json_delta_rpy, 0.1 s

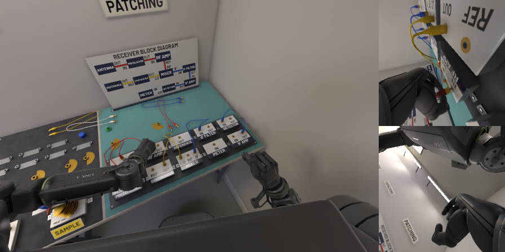R 277 -187 1086, 91 42 8, -24 35 91, 12, tips 14 22 90, 14 57 91, 5 36 63, -8 34 55, -18 33 50. L 451 146 902, 70 42 -58, -51 86 0, 1, tips 14 -29 90, 16 -47 91, 6 -38 53, -9 -36 47, -18 -35 43. Base. Head -8 53. Camera 124 -11 1450, 59 -8 -80, -14 -99 0

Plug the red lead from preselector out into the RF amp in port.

{"left": {"grip": 0.00}}
